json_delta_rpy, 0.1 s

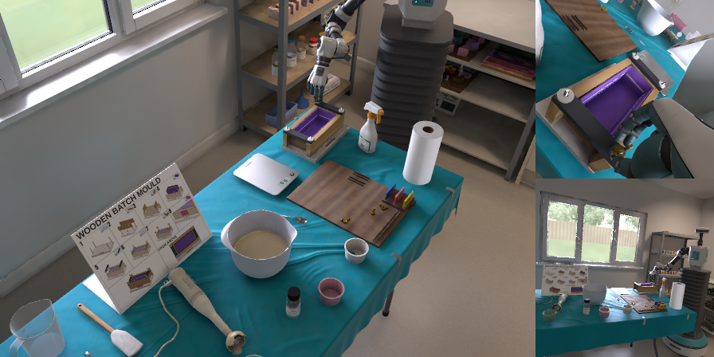R 397 -369 122, 0 1 -100, 99 -12 0, 15, tips 13 31 124, 24 61 125, 7 63 126, -10 40 66, -21 39 60. Base. Camera 2376 -112 1434, -72 -18 -67, -24 97 0

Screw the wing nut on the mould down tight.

{"arm": {"position": {"x": 0.5, "y": -0.1, "z": 0.4}, "rotation": {"roll": -0.1, "pitch": -0.1, "yaw": -4.3}, "grip": 0.00}}
